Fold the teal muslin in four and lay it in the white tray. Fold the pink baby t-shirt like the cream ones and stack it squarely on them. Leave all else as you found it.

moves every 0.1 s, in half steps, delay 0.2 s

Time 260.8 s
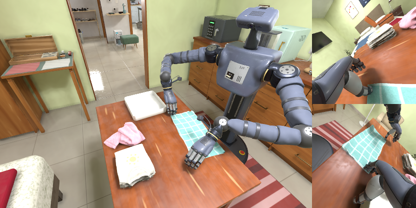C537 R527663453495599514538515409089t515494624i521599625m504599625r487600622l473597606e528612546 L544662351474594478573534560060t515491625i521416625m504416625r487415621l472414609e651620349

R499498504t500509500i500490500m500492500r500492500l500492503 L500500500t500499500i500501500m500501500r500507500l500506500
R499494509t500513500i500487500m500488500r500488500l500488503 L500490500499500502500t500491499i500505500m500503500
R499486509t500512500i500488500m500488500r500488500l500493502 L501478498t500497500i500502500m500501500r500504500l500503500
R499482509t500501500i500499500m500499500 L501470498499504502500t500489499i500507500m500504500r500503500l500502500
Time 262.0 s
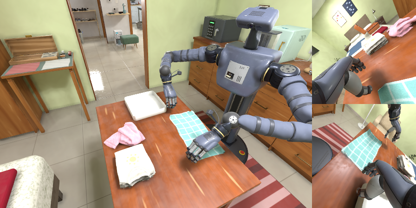C537 R526652455495599511538512408043t516521624i521577625m504582625r487583622l473583610e528608549 L546649351476596487589527538055t515488624i521418625m504417625r487417621l472415609e658608345

R498482496l500501500 L513482502500526493500e517470493
R499482494498500499500 L515484503500526493500
R500482493497500498500 L518486503503526492500
R499482494 L520488502503526492500
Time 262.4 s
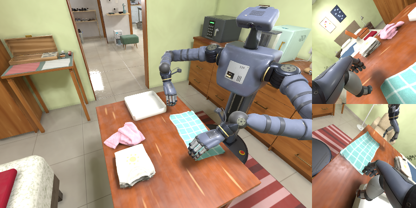C537 R526648454496600509538510408056t515512624i521582625m504582625r487583622l472585609e528607549 L549645352479598492596522520055t515488624i521418625m504417625r487417621l472415609e661603344

R500482493497500500500 L519488504503528492500
R501484491496500499500 L521492505503528492500
R500484490 L523492506502526494500
R498486489498500499500 L524494505502526494500
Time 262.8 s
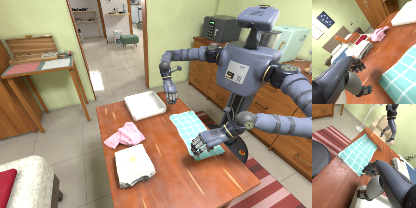C537 R526644453497600506538507408056t515511624i521582625m504582625r487583622l472585609e527606548 L554642353484599498599516501055t515488624i521418625m504417625r487417621l472415609e665600343

R499488487498500499500 L522496503502524494500
R501490488498500499500 L519500504502520494500
R500494493 L514502505502514494500
R501496496498500499500 L510502503501508496500
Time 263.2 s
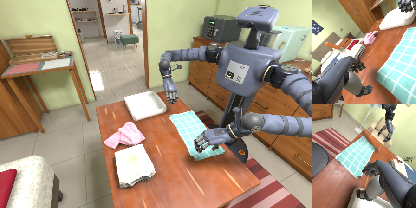C537 R526640450498600505538505408056t515511624i521582625m504582625r487583622l472585609e526606546 L558641355488599502598512484055t515488624i521418625m504417625r487417621l472415609e667599343

R500500497 L506502502
L502502501500502500500
hold
L500502500
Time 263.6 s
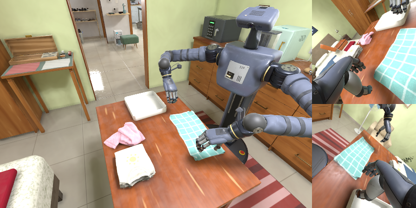C537 R526640449499600504538505408056t515511624i521582625m504582625r487583622l472585609e526606545 L560641355490599502597511480055t515488624i521418625m504417625r487417621l472415609e667599343

hold
hold
hold
L502504501
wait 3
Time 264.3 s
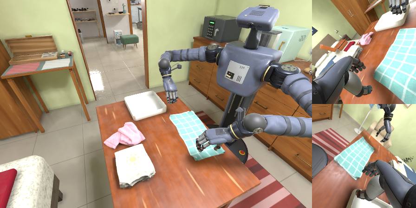C537 R526640449499600504538505408056t515511624i521582625m504582625r487583622l472585609e526606545 L560641355490599503597511480055t515488624i521418625m504417625r487417621l472415609e667599343

R503502492 L504502505500504500500
R504502483500502500500 L506502512498510499500
R504502473 L511502520498516499500
R504502466499502502500 L513502526500520497500
R508502461497502500500 L515502530500524497500
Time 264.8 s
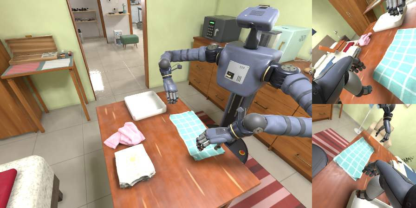C537 R527640447499600505537505407056t515511624i521582625m504582625r487583622l472585609e525607542 L561641357490599502596510475055t515488624i521418625m504417625r487417621l472415609e668600343

R509504457497504500500e488496465 L516502536497528498500
R510504455 L515504538497530498500e498492499
R510504455498502499500 L515504538498528496500
R510504455498504499500 L513504536500528497500
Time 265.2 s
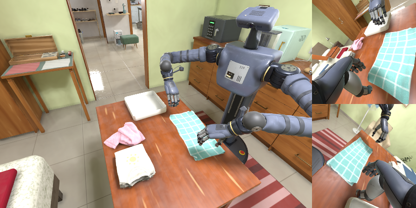C537 R528640439498600503535504406056t515511624i521582625m504582625r487583622l472585609e523607535 L564641364492600502590508457055t515488624i521418625m504417625r487417621l472415609e667600343

R511504457 L514506539500528497500
R511504457497502500500 L514506539498528496500
R510506458497502500500 L514506539498528496500
R510508458497504500500 L511506540500528497500
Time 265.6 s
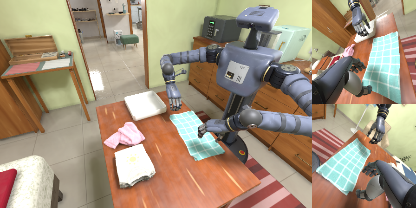C537 R531640429499600503533503406056t515511624i521582625m504582625r487583622l472585609e522608526 L567642372495600502579505439055t515488624i521418625m504417625r487417621l472415609e665600343

R510508458 L511508540498528499500
R513508458498504499500 L511508540497530498500
R513508458 L510508541498530496500
R512508459497504500500 L507508542498528496500
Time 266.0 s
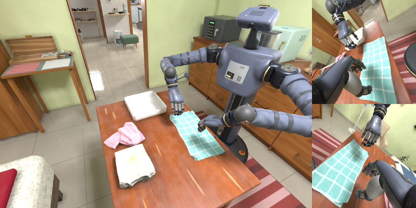C537 R533642420499600501532502405056t515511624i521582625m504582625r487583622l472585609e521610518 L570643380497600501565503424055t515488624i521418625m504417625r487417621l472415609e661601344

R510508458 L507508542500526497500
R513510458 L509510543498524499500
R515514454498502499500 L509514546498522499500e475498504
R516524453 L508522550498518499500e478498504
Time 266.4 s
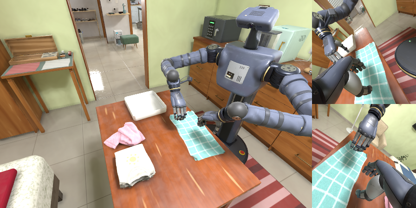C537 R536643411500600500529500404056t515511624i521582625m504582625r487583622l472585609e522611510 L571644389499600500548501412055t515488624i521418625m504417625r487417621l472415609e655603344

R519532452 L506528553500516500500
R520540455 L506534551500514500500
R518544461 L505540545501512498500
R513548472499500502500e507510476 L502544531500510500500
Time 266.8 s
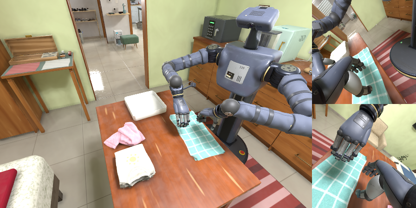C537 R540648401500600500528500404056t515511624i521582625m504582625r487583622l472585609e524614500 L573649400500600499536499407055t515488624i521418625m504417625r487417621l472415609e650605346

R506550485 L500546517502508501500
R502546494 L501546506
R501542498 L500542503500502500500
R500532500 L502534501
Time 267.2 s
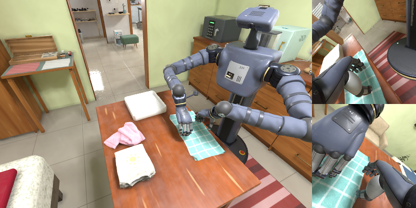C537 R542658396500600500528500404056t515511624i521582625m504582625r487583622l472585609e526618497 L573658406500600500529500404055t515488624i521418625m504417625r487417621l472415609e648610347

R500524500 L500524500
R500514500 L500514500
hold
L500502500
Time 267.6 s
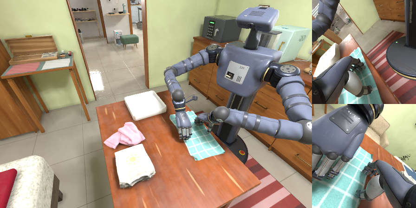C537 R542664395500600500528500404056t515511624i521582625m504582625r487583622l472585609e527620497 L573664406500600500529500404055t515488624i521418625m504417625r487417621l472415609e648612348

hold
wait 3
R500506500 L500504500
R500510500
R500512500
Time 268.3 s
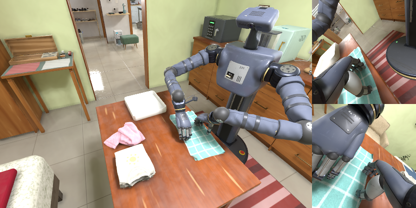C537 R542664396500600500528500404056t515511624i521582625m504582625r487583622l472585609e527620497 L573664406500600500529500404055t515488624i521418625m504417625r487417621l472415609e648612348

R500510500 L500504500
R499512502
R499514502m500501500 L500506500
hold
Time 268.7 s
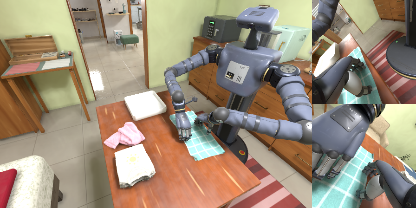C537 R542665395500600499528499404056t515511624i521582625m504582625r487583622l472585609e527621497 L574665406500600500529500404055t515488624i521418625m504417625r487417621l472415609e648612348

hold
L498504499
Rm500501501 L498506499
R500512503
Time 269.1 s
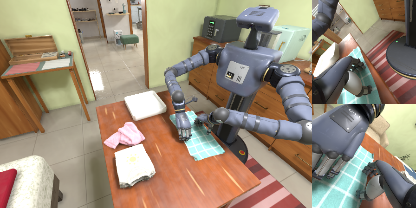C537 R542665395500600499528500404056t515511624i521582625m504582625r487583622l472585609e527621497 L574665406500600500529500404055t515488624i521418625m504417625r487417621l472415609e648613348

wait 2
L500504500
Rm500501501 L500506500i500499500
hold
Li501499500
hold
Rm500502501 Lm500500501
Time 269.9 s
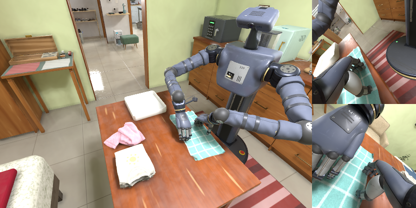C537 R542665396499600499528499404056t515512625i521582625m504582625r487583622l472585609e527621497 L574665406500600500529500404056t515489624i521418625m504418625r487417621l472415609e648613348

Rt500501501 Li500499500
hold
R500514500
R500514500
hold
Rt500504499i500495500m500495500r500495500l500495500 L498508499t500495500i500505500m500505500r500505500l500505500
hold
R499512502i500495500r500495500l500495500 L498506499t500495500i500505500m500505500r500505500l500505500
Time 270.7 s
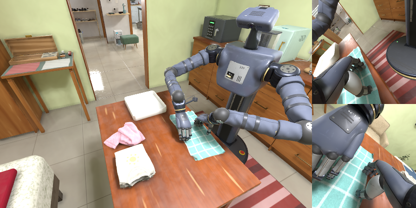C537 R542665395499600499528499404055t515512625i521582625m504582626r487582622l472583609e527621497 L573665406500600500529500404054t515488624i521418625m504419625r487418621l472416609e648613348

R499512502t500505500i500495500m500495500r500495500l500495500 L500506497t500496500i500505500m500505500r500505500l500505500
Ri500495500m500495500r500495500l500495500 Lt500496500i500505500m500505500r500505500l500505500
R499514502t500504500i500495500m500495500r500495500l500495500 Lt500496500i500505500m500505500r500505500l500505500
Rt500505500i500496500m500495500r500495500l500495500 Lt500496500i500505500m500505500r500505500l500505500
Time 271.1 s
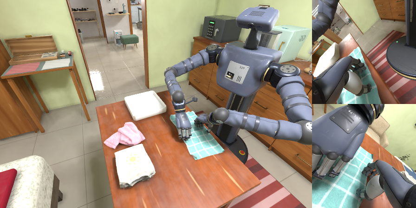C537 R542665395499600499528499404045t515515624i521575625m504576625r487575622l472576609e527621497 L573665406500600500529500404043t515483624i521425625m504425625r487425621l472424609e648613348

Ri500496500m500495500r500495500l500495500 Lt500496500i500505500m500505500r500505500l500505500
R500512500t500505500i500496500m500496500r500495500l500495500 Lt500496500i500505500m500505500r500505500l500505500
Rt500506500i500496500m500496500r500495500l500495500 Lt500496500i500505500m500505500r500505500l500505500
R500514500t500506500i500496500m500496500r500495500l500495500 Lt500495500i500505500m500505500r500505500l500505500
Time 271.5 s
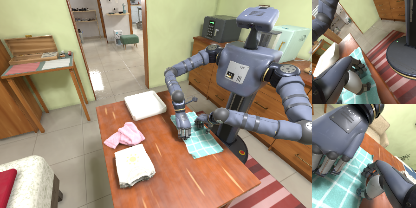C537 R542665396499600500528500404038t515517624i521570625m504570625r487568622l472570609e527621497 L573665406500600500529500404033t515479624i521430625m504431625r487431621l472430609e648613348

Rt500506500i500496500m500496500r500495500l500495500 L500508500t500495500i500505500m500505500r500505500l500505500
Rt500507500i500495500m500496500r500495500l500495500 Lt500495500i500505500m500505500r500505500l500505500
Ri500495500m500496500r500495500l500495500 Lt500495500i500505500m500505500r500505500l500505500
R500512500t501507500i500495500m500496501r500495500l500495500 L500506497t500495500i500505500m500505500r500505500l500505500
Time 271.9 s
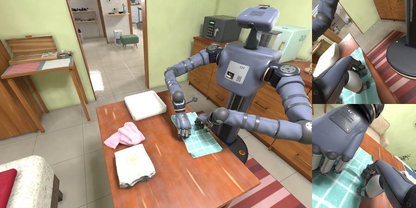C537 R542665396499600500528500404031t514520625i521565625m504565625r487562622l472564609e527621497 L573665406500600500529500404023t515474625i521436625m504437625r487437621l472436609e648613348

Rt501508499i500495500m500496500r500494500l501495500 Lt500494500i500505500m500505500r500505500l500505500
Rt501508499i500495500m500495500r500494500l501494500 L500508497t500494500i500505500m500505500r500505500l500505500
R500514500t500507500i500495500m500495500r500494500l500495500 Lt500494500i500505500m500505500r500505500l500505500
Rt500506500i500495500m500496500r500494500l500495500 Lt500494500i500506500m500506500r500505500l501505500
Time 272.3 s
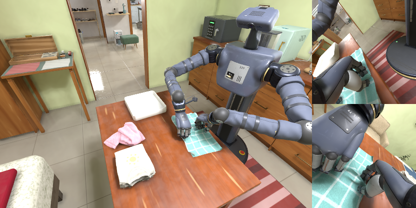C537 R542665395499600500528500404018t515526624i521559625m504560625r487555622l473557609e527621497 L573665406500600500529500404011t515468625i521442626m504442626r487444622l472442609e648613348

Rt500506500i500495500m500495500r500494500l500495500 Lt500493500i500506500m500506500r500505500l501506500
Rt500507500i500494500m500495500l500495500 L498506499t500494499i500506499m500506499r500505500l500506500
Rt500507499i500494499m500495500 Lt500497499i500507499m500507499r500505500
Rt500507500i500493499m500495500 L498508499t501489497m500503498
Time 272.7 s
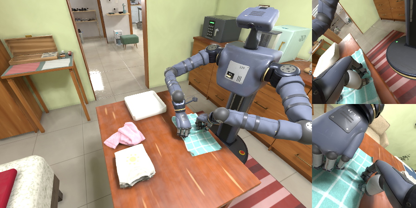C537 R542665395500600499528499404007t515531625i521554626m504554625r487548622l472551609e527621497 L574665406500600500529500404002t514464625i521448626m504448626r487450622l472449609e648613348

Rt500503499m500495500 Lt503475491i499511496m501505497
Rm500495500 Lt505463483i498517492m501508495
Rt501517495i499492497m500496498 Lt505461480i497519490m501510494
Rt503531488i498486494m501494496 Lm501511494
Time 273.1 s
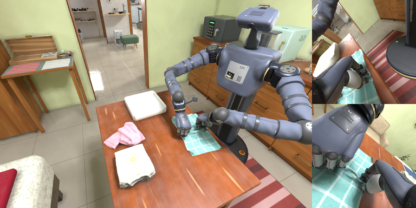C537 R542665395499600499528499404002t515532625i522550625m504549626r487548622l472549609e527621497 L573665406500600500529500404000t514463625i521449626m504448626r487453622l472451609e648613348

Rt505540481i497481491m501492495 Lt506462480i498520490
Ri497480490m501491495
hold
Rt505538481i497479490
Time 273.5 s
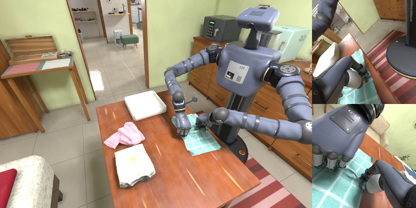C537 R542665395500600499528500404000t515535625i521550626m505549625r487548622l472549609e527621497 L573665406500600500529500404000t515461625i522448626m506448626r487453622l472451609e648613348

R499512502
Rm500490495
hold
Rt505539480m500489494
hold
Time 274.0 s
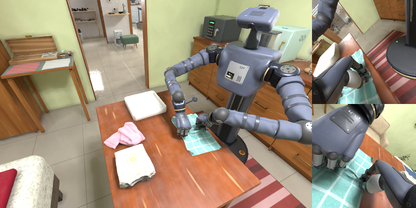C537 R542665395500600499528499404000t515535625i521550625m506549625r487548622l472549609e527621497 L573665406500600500529500404000t515461625i522448626m506448626r487453622l472451609e648613348

R502514501
hold
hold
hold
hold
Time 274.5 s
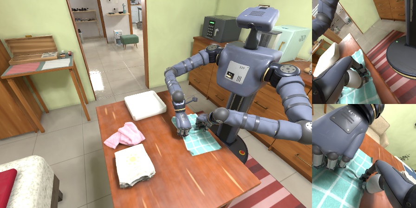C537 R542665395500600499528499404000t516535625i521550625m508549625r487548622l472549609e527621497 L573665406500600500529500404000t515461625i522448626m506448626r487453622l472451609e648613348

hold
R500512500
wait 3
R499506502 L501500498
R499496502503498500500 L501490498501498498500
R500484500 L500478500
R500470500500498500500 L502470501500498500500
R500460500500496500500 L502464501500496500500
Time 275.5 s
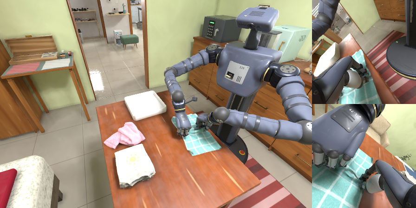C537 R542664396500600501529501404000t516535625i521550625m508549625r487548622l472549609e527620497 L573663406500600500529500404000t515461625i522448626m506448626r487453622l472451609e648612348

R500458500500496500500 L500460500
R500458500500496500500 L500458500500498500500
R498456499 L500456500500498500500
R498456499500498500500 L500456500500498500500
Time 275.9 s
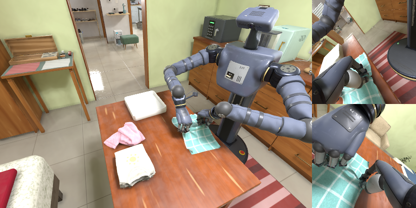C537 R542655396500600501532501405000t516536625i521550625m508549625r487548622l472549609e526616496 L573654406500600500531500405000t515461625i522448626m506448626r487453622l472451609e648608347

R501456498500498500500 L501456498500498500500e502470494
R501456498 L501456498501498498500e502468494
R501456496500498500500 L501458498501498498500
R501458496 L500458500500498500500
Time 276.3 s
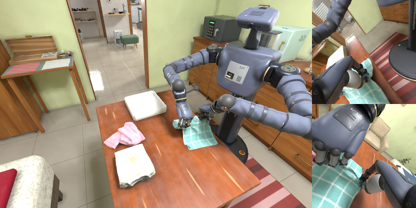C537 R542645395500600501533501406000t516536625i521550625m508549625r487548622l472549609e525611495 L574644406500600500533500405000t515461625i522448626m506448626r487452622l472451609e648603346

R501460496500498500500 L498458499500498500500
R501460496500496500500 L498460499500496500500
R501460496500492500500 L500462500500492500500
R503460490500488500500 L500462500500488500500
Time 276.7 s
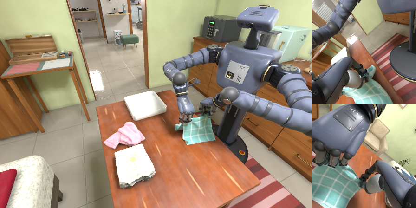C537 R542635394500600500535500406000t516536625i521550625m508549625r487548622l472549609e524607493 L573634405500600501535500406000t515461625i522448626m506448626r487452622l472451609e648599346

R505460486500484500500 L497460500500484500500
R504462483500482500500e505464469 L496462502500482500500
R506464482500482500500e507466466 L496464502500482500500
R506470482500482500500m497490495 L495470504500482500500
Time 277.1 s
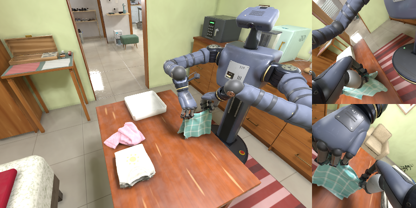C537 R543626392500600500545500411000t516536625i521550625m508549625r487547622l472549609e525602488 L573626406500600501545500410000t515461625i522448626m506448626r487452622l472451609e648595345

R507476480500482500500 L495476504500482500500e501474498
R506482482500482500500 L495482504500482500500e506472499
R506488485500482500500 L496486502500482500500e507480497
R506490487500482500500m499490494 L496490502500482500500e503488500
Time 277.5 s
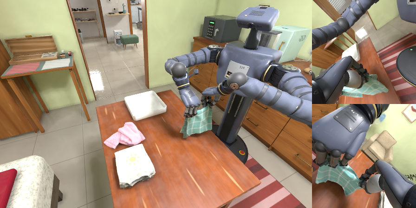C537 R544620388500600500556500417000t516536625i521550625m506549625r487547622l472549609e528598481 L572620406500600500556500417000t515461625i522448626m506448626r487453622l472451609e649590345

R506490485500482500500 L493490503500482500500e503482500
R508494486500482500500 L495494504500482500500e503484500
R508494489500482500500 L493494503500482500500
R507496490500486500500 L493496503500484500500
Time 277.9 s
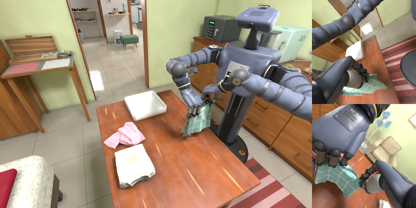C537 R546618385500600501567500426000t516536625i521550625m508548625r487547622l472549609e531596475 L571617407500600501567500425000t515461625i522448626m506448626r487453622l472451609e650588345

R506498492500488500500 L495500504500488500500
R505500493500490500500 L496502502500490500500
R502502497500494500500
R501502498500496500500 L500502500500496500500
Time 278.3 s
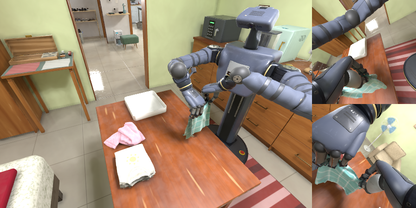C537 R547617383500600501574500432000t516536625i521550625m508548625r487547622l472549609e533595471 L569617407500600501574500432000t515461625i522448626m506448626r487453622l472451609e649587345

hold
hold
hold
R500502500 B500500499
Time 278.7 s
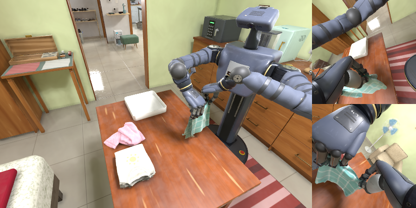C537 R547617383500600501575500434000t516536625i521550625m508548625r487547622l472549609e534595470 L569617407500600501575500434000t515461625i522448626m506448626r487453622l472451609e650587345

B505500491
B514500476
L496502502 B524499459
R490508501 B532498445
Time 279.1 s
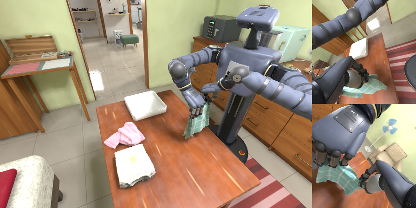C537 R543617384499600500573501432000t516536625i521550625m508548625r487548622l472549609e531594472 L566616408500600501573501432000t515461625i522448626m506448626r487453622l472451609e644587343

R491506504 L492504502 B538498435
B541497431
L501502503500502500500 B541497429
R501502503500502500500 B539497433
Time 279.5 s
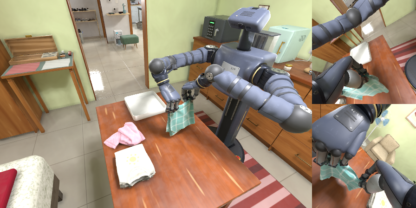C537 R513617397500600501559501420000t516536625i521550625m508548625r487548622l472549609e518595486 L540616416500600501559500420000t515461625i522448626m506448626r487453622l472451609e606587339

B535498442
R502500501 B528499454
B519499469
R507498496 L507500498 B510499484
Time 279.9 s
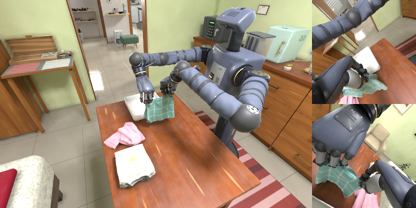C537 R487618415501600501544500410000t516536625i521550625m508549625r487547622l472549609e508595501 L517617429501600501544500410000t515461625i522448626m506448626r487453622l472451609e569587341

R507498495500498502500 L507500497500498502500
hold
hold
hold
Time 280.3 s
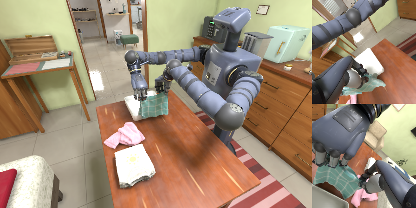C537 R484617417500600500542500409000t516536625i521550625m508549625r487547622l472549609e507595503 L515617431500600500542500409000t515461625i522448626m506448626r487453622l472451609e563587342

hold
hold
hold
B500500500
